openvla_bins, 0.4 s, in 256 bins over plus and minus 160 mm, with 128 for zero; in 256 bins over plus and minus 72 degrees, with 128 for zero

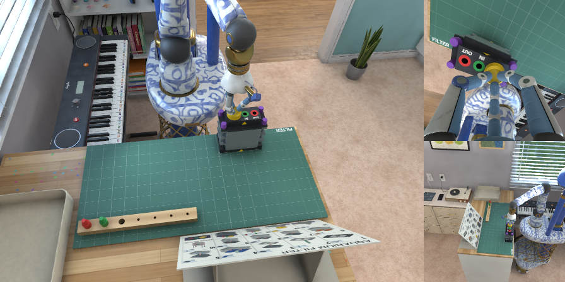R 71 -104 915, 0 62 79, -100 1 -1, 12, tips 0 -13 146, 12 8 146, -12 7 146. Base. Camera 873, 2 -59 -81

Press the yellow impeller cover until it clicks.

128 122 120 128 128 128 19 128 128 129 128 126 129 128 127 129 128 128 128
